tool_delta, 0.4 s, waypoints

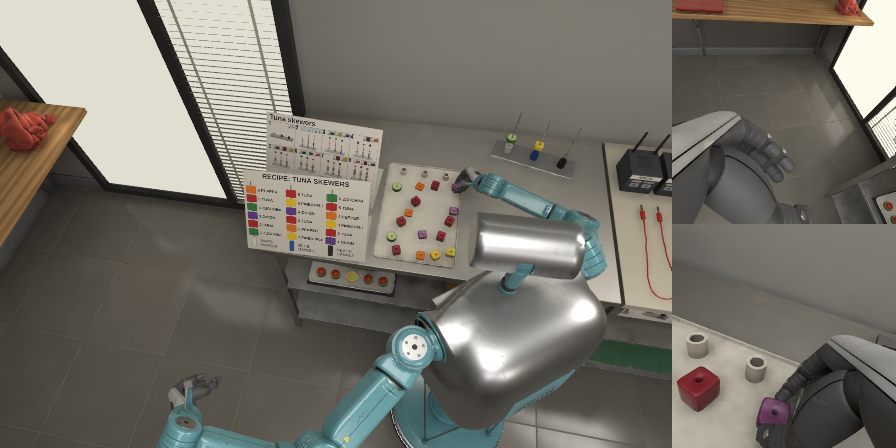R 365 1414 1022, -45 89 11, 23 0 97, 14, tips 16 26 124, 15 66 125, 7 44 68. L -367 1093 257, 41 67 62, 90 -42 -14, 36, tips 15 -21 125, 21 -72 126, 4 -72 125. Base. Camera 1433, -5 85 52, 100 6 0

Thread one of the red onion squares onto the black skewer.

R515500470500500501487t500507499i501494499m500501496 L500500500t500500500i500500500m501500500
